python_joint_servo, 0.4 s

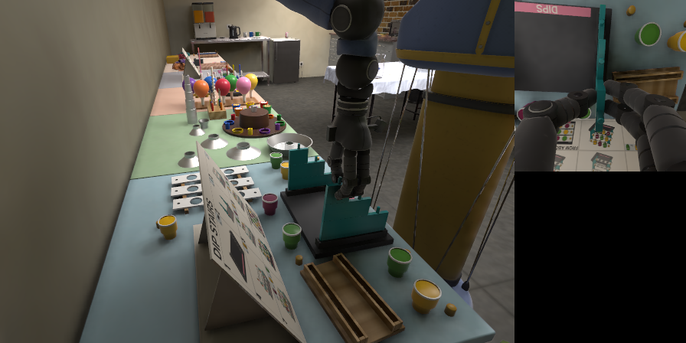R joints 88 23 -111 111 -69 -11 114, 629 -15 184, 2 3 -100, 46 89 4, 5, tips 0 -14 176, 15 13 178, -15 13 178. Torso joints 877. Base. Camera 1147 303 543, -56 -68 -47, -76 65 -3
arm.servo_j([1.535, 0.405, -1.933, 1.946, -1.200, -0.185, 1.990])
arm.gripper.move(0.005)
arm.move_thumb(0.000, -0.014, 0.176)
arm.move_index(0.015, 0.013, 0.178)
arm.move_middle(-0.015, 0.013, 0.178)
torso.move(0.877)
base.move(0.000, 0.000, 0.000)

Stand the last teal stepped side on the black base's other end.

arm.servo_j([1.517, 0.410, -1.934, 1.921, -1.186, -0.174, 1.960])
arm.gripper.move(0.000)
arm.move_thumb(0.000, -0.001, 0.170)
arm.move_index(0.015, 0.003, 0.174)
arm.move_middle(-0.015, 0.003, 0.173)
